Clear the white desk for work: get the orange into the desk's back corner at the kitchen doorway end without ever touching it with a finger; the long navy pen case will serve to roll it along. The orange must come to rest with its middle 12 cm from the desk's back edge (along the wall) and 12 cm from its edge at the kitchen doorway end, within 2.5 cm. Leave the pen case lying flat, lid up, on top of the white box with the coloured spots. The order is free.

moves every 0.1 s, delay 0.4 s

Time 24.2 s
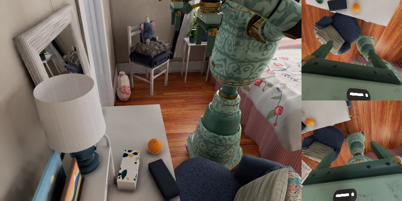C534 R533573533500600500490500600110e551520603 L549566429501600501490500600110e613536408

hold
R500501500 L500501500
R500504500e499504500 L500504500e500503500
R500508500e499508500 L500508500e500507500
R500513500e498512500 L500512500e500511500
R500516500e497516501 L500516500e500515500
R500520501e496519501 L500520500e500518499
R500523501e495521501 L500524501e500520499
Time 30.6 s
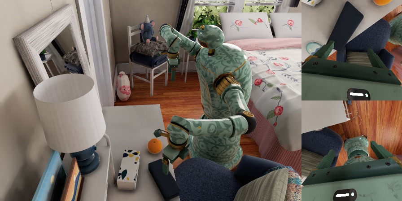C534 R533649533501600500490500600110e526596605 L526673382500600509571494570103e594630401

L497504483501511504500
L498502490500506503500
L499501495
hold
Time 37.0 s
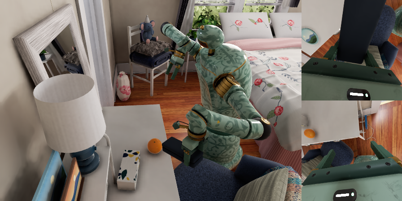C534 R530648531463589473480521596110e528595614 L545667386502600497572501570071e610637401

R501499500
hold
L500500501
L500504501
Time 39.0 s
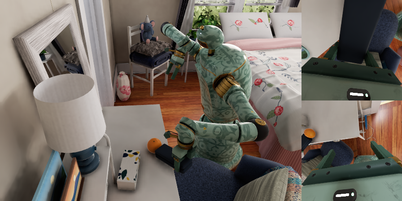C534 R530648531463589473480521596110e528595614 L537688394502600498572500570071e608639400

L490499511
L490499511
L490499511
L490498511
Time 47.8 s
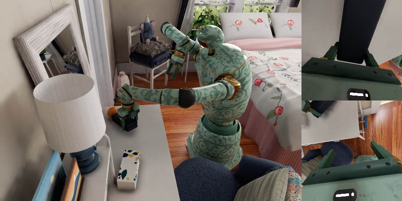C534 R530648531463589473480521596110e529595614 L472688458502600498577500564071e540624436

L511486488503500503500e517490481
L512478486507500506500
L512471486510498508500
L509470488510494509500
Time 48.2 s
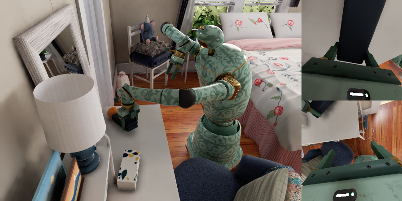C534 R530648531463589473480521596110e529595614 L473687457502600498577500564071e540624436

L505479490507489507500
L503490491504484503500
L501497492502482501500
L501498491500482500500
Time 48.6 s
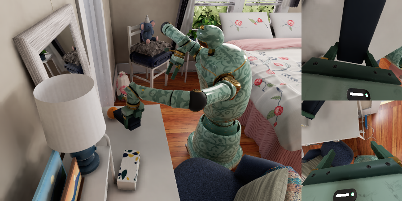C534 R530648531463589473480521596110e528595614 L478678451492599508575501566071e549620426

L501498492500482500500
L501498493500482500500
L501499492500482500500
L501499492500481501500e504493499
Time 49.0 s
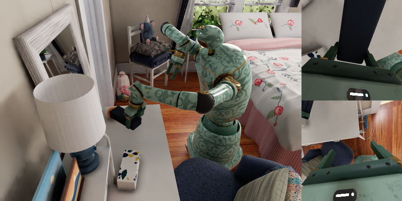C534 R530648531463589473480521596110e528595614 L479674447486598510558500582071e555619420

L501499492500481501500
L501498492500482500500
L501498492500482500500
L502498492500481501500
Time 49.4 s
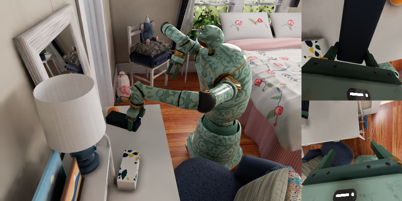C534 R530648531463589473480521596110e528595614 L479674444484599505533500594071e557617420

L502499492500481501500
L502499492500482500500
L501498492500482500500
L501498492500482501500
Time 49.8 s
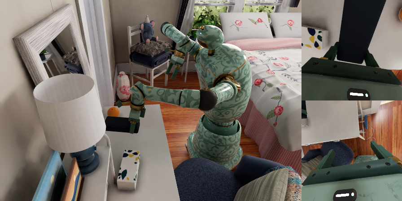C534 R530648531463589473480521596110e528595614 L479674440483599500506501600071e558615420

L501498492500482501500
L502499492500481501500e499501499
L502499493500481500500
L502499492500482500500
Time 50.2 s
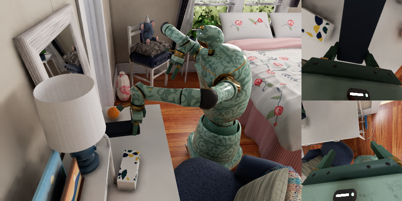C534 R530648531463589473480521596110e528595614 L479674436484599496478501597071e558614420

L502498492500482501500e499501499
L502498492500482501500e499502499
L502499492500482500500e498501501
L502499493500481500500
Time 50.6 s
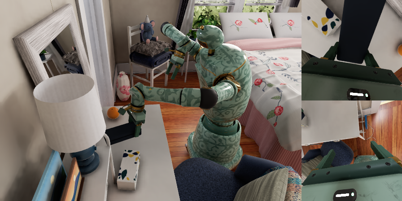C534 R530648531463589473480521596110e528595614 L480674433486599491451501587071e558613420

L502499493500481501500
Re500500499 L502498492500482501500e498502501
L502498492499482500500e498503501
L502499492499482500500
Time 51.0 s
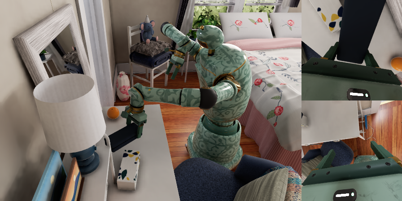C534 R530648531463589473480521596110e528595614 L480674429488599488429500571071e557613420

L502499493500481500500
L502498493500481501500e498503501
L502498493500482501500e498504500
L502499490500482500500
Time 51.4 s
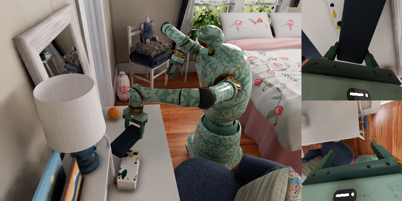C534 R530648531463589473480521596110e528595614 L481674426492599485412501548071e556614421

L499499481499485500500
L496499470499488500500
L494503463e492515502
L493508464
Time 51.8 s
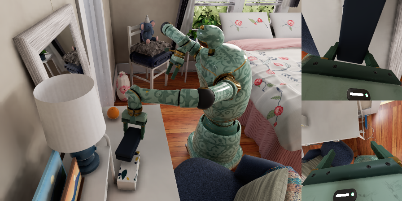C534 R530648531463589473480521596110e528595614 L482674423496599484403500522071e555615422

L496515477
L498518492499500501500
L500515499
L501510500
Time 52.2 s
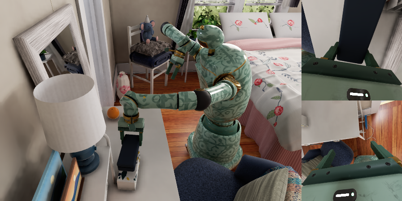C534 R530648531463589473480521596110e528595614 L479675410499599483400501508071e552618423

L501504500
hold
hold
L500499500500499500520
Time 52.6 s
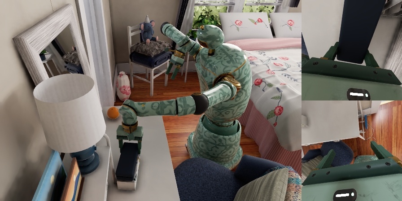C534 R530648531463589473480521596110e528595614 L478682406499598483400500508071e551623423

hold
hold
hold
L501498501
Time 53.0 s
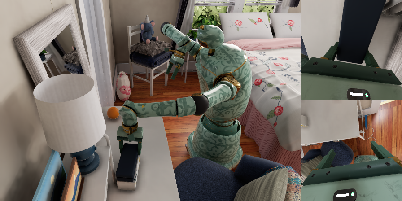C534 R530648531463589473480521596110e528595614 L478683406499599483400500508071e551623423

L501494501
L501487502
L501476504
L502465507
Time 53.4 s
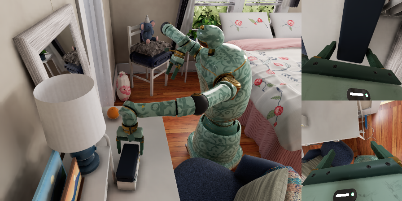C534 R530648531463589473480521596110e528595614 L478683406499599483400500507091e551623423

L507458512
L513455517500500500509
L519461518
L521470518500500499509
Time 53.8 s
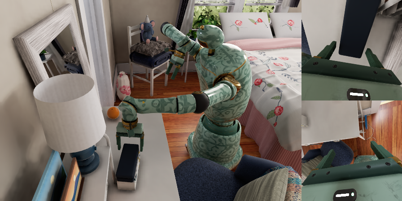C534 R530648531463589473480521596110e528595614 L478676407499599483400500507091e551621423

L517481513
L511489509
L506495504
hold
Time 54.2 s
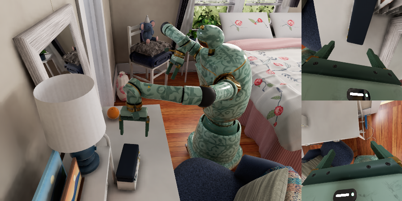C534 R530648531463589473480521596110e528595614 L484659414498598482400500507110e556612422

hold
L500499501
hold
hold
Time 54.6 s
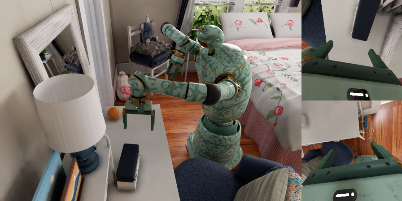C534 R530648531463589473480521596110e528595614 L488654417499598482400501507110e560609420

hold
hold
hold
hold
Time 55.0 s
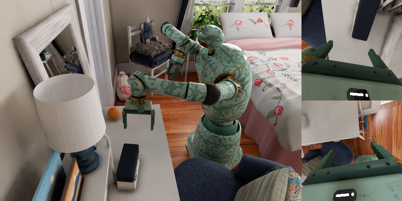C534 R530648531463589473480521596110e528595614 L488654417500598483400501507110e560609421

hold
hold
hold
hold
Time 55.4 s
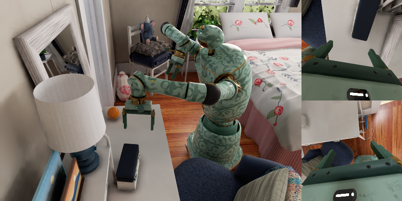C534 R530648531463589473480521596110e528595614 L488654417500598483400501507110e560609421

hold
hold
hold
hold
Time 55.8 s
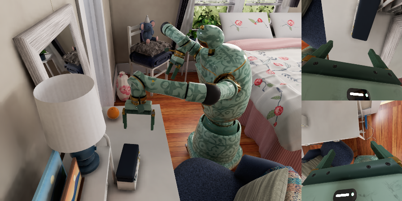C534 R530648531463589473480521596110e528595614 L488654417500598483400501507110e560609421

hold
hold
hold
hold
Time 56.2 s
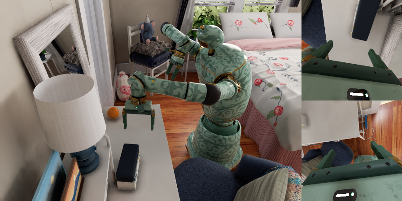C534 R530648531463589473480521596110e528595614 L488654417500598483400501507110e560609421

done
